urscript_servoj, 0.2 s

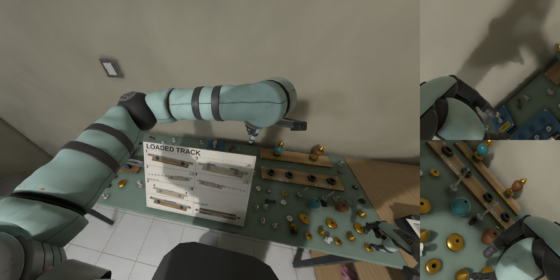R joints 22 113 -72 127 -5 -20 115, 297 -452 109, -1 0 -100, 100 4 -1, 14, tips 13 21 105, 13 58 105, 5 36 62. L joints 92 25 -61 104 105 -135 144, 452 -45 336, 0 0 -100, -99 -11 0, 14, tips 13 -21 105, 13 -58 105, 5 -37 63. Torso joints 295. Base. Head 11 41. Camera 113 13 646, 69 15 -71, 20 -98 -2
servoj([0.3853, 1.9727, -1.2579, 2.2200, -0.0844, -0.3551, 2.0150]) # right
rq_move(212) # right
set_thumb([0.013, 0.021, 0.105]) # right
set_index([0.013, 0.058, 0.105]) # right
set_middle([0.005, 0.036, 0.062]) # right
servoj([1.6042, 0.4392, -1.0662, 1.8087, 1.8392, -2.3643, 2.5183]) # left
rq_move(211) # left
set_thumb([0.013, -0.021, 0.105]) # left
set_index([0.013, -0.058, 0.105]) # left
set_middle([0.005, -0.037, 0.063]) # left
set_torso([0.295])
set_base([0.000, 0.000, 0.0000])
set_head([0.1994, 0.7198])

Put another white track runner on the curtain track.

servoj([0.3853, 1.9728, -1.2570, 2.2217, -0.0794, -0.3573, 2.0112]) # right
servoj([1.6028, 0.4408, -1.0653, 1.8102, 1.8386, -2.3639, 2.5174]) # left
rq_move(212) # left
set_index([0.013, -0.057, 0.105]) # left
set_middle([0.005, -0.036, 0.062]) # left
set_base([0.000, -0.039, -0.0002])
set_head([0.1980, 0.7203])
